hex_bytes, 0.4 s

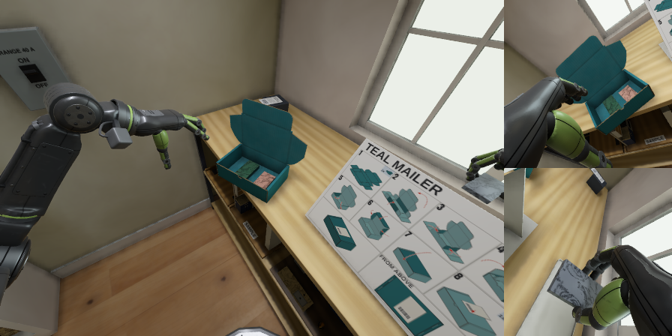R 566 359 312, 9 99 9, -43 -4 90, 49, tips 13 15 124, 24 79 125, 6 79 125, -10 43 56, -22 42 51. L -165 315 391, 19 97 18, -69 26 -67, 96, tips 15 12 123, 21 -106 124, 4 -106 125, -12 -107 122, -27 -101 104. Base. Camera 1440, 0 70 72, 100 0 0

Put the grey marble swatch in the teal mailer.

92AB9950480080D76EA717FB7F3802800800800800800800800800800800800800800800800800800800000800800800800800800800800800800800800800800800800800800
